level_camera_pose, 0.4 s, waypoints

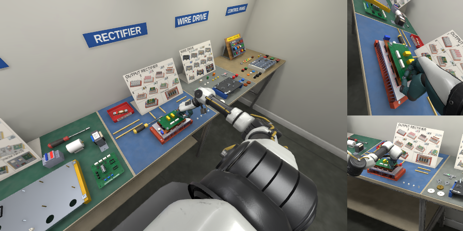R 60 618 536, -9 100 1, -99 -9 10, 1, tips 17 34 106, 18 56 108, 7 43 73, -10 40 65, -21 39 58. Base. Head -40 48. Camera 698, 0 74 67, 100 0 0
R515655384491600501401491510001t500500500i500500500m500500500r500500500l500500500 B500500500 E500500

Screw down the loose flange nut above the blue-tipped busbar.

R516655384493600503406492533000t502513493i503487492m500500496r500500496l501500496
